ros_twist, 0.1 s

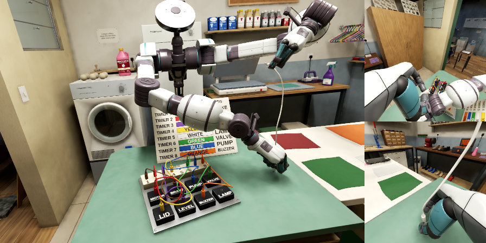R 763 318 33, -30 36 -88, 87 49 -9, 17, tips 21 32 153, 23 84 155, 9 54 93. L 743 270 441, -28 -48 -83, -86 50 0, 0, tips 24 -43 133, 27 -70 135, 9 -56 79. Base. Camera 1442 -127 536, -93 8 -35, 11 99 -7

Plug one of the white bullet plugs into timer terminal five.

right_twist: {linear: {x: -0.003, y: 0.005, z: 0.000}, angular: {x: 0.00, y: 0.00, z: 0.00}}
right_gripper: {position: 0.017}
right_thumb: {thumb_x: 0.000, thumb_y: 0.000, thumb_z: 0.000}
right_index: {index_x: 0.000, index_y: 0.000, index_z: 0.000}
right_middle: {middle_x: 0.000, middle_y: 0.000, middle_z: 0.000}
left_twist: {linear: {x: 0.000, y: 0.000, z: 0.000}, angular: {x: 0.00, y: 0.00, z: 0.00}}
left_gripper: {position: 0.000}
left_thumb: {thumb_x: 0.000, thumb_y: 0.000, thumb_z: 0.000}
left_index: {index_x: 0.000, index_y: 0.000, index_z: 0.000}
left_middle: {middle_x: 0.000, middle_y: 0.000, middle_z: 0.000}
cmd_vel: {linear: {x: 0.000, y: 0.000}, angular: {z: 0.00}}
